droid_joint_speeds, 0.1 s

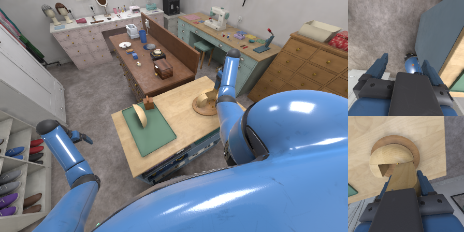R joints 43 53 59 0 -113 -36, 535 -636 198, 0 1 -100, -12 -99 -1, 59. L joints 16 29 84 0 -114 -16, 575 354 92, 0 0 -100, 0 -100 0, 94. Torso joints 718. Base. Camera 94 -33 772, 51 -26 -82, -45 -89 0

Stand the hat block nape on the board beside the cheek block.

[0.09, -0.20, -0.27, 0.03, 0.45, 0.08, 0.51, 0.00, 0.00, 0.00, 0.00, 0.00, 0.00, 0.00, 0.000, 0.000, 0.000, 0.00]
